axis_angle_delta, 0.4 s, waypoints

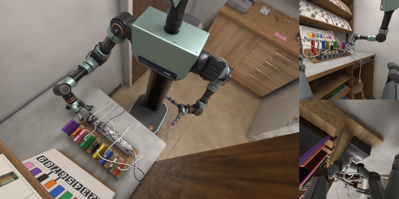R 483 -253 938, 16 64 -76, -86 -29 -43, 47, tips 0 -9 143, 12 104 128, -12 6 143. L 165 170 947, 56 -80 20, -81 -58 -5, 126, tips 0 96 132, 12 -103 128, -12 -103 128. Base. Camera 596 125 1848, -43 -11 -90, -47 88 12

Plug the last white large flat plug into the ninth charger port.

right position: 0.6 0.0 -0.3; rotation: 0.27 0.63 0.73 7.7; gripper: 3.3; thumb: 0.0 1.2 -0.6; index: 0.0 0.0 0.0; middle: 0.0 -1.5 -0.7
left position: 0.0 0.0 0.0; thumb: 0.0 0.0 0.0; index: 0.0 0.0 0.0; middle: 0.0 0.0 0.0
base: 0.0 0.0 0.0
